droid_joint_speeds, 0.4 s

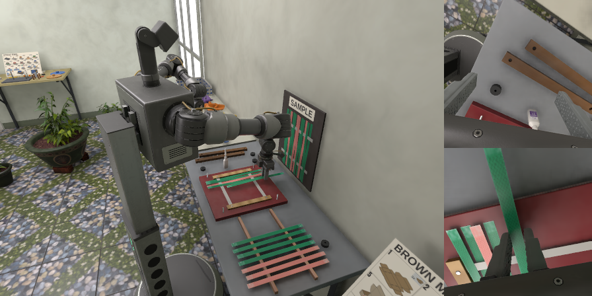R joints 78 9 -116 70 -60 -2 -10, 552 -124 55, 0 0 -100, -29 -96 0, 18. L joints 99 43 -125 129 -63 -13 81, 386 296 177, 0 0 -100, 100 0 0, 110. Torso joints 930. Base. Camera -263 -936 908, 48 72 -51, 82 -57 -3

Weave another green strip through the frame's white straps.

[-0.03, -0.10, 0.00, -0.18, 0.00, 0.05, -0.06, 0.84, -0.01, 0.00, 0.00, -0.01, 0.00, 0.00, -0.01, 0.00, 0.002, 0.000, 0.000, 0.000]
